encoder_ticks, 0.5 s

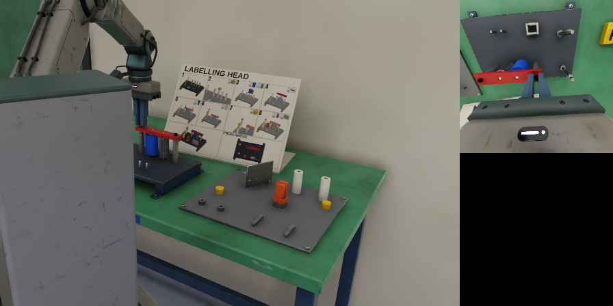R joints 38 44 -10 73 7 64 19, 505 -429 132, 0 0 -100, 92 38 0, 9. Torso joints 532. Base. Camera -563 118 497, 72 -60 -36, -62 -78 5
2483,2543,1937,2879,2131,2777,2264,9,532,0,0,2048

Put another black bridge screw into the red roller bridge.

2383,2567,1760,2880,2271,2793,2959,0,532,0,0,2048
